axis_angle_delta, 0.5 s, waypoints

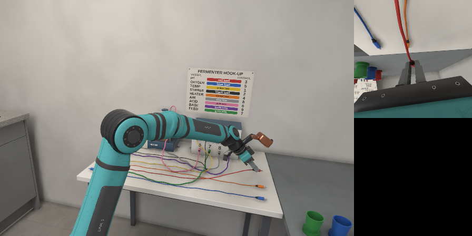R 733 -531 100, 19 -65 -73, 94 33 -4, 12. Camera -336 -468 652, 91 30 -30, 33 -94 4

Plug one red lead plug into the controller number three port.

position: 8.8 6.3 2.2; rotation: 0.13 0.02 0.99 38.0; gripper: 0.0
